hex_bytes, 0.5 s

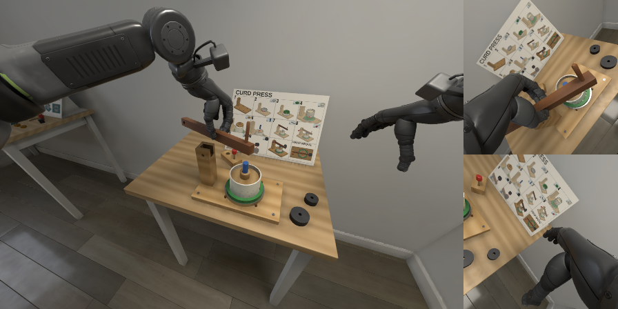R 357 221 319, 0 100 0, -9 0 100, 96, tips 15 -22 118, 21 115 119, 4 115 120, -13 116 117, -28 113 96. L -39 198 369, -7 99 -11, -65 -13 -75, 14, tips 15 -32 124, 24 -61 126, 6 -62 125, -10 -42 56, -22 -41 51. Base. Head 2 26. Camera 450, 0 59 81, 100 1 0

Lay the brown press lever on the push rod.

800800800800800800000800800800800800800800800800800800800800800800AB059394D73B847449FE7800800800800800800800800800800800800800800800800800800800800
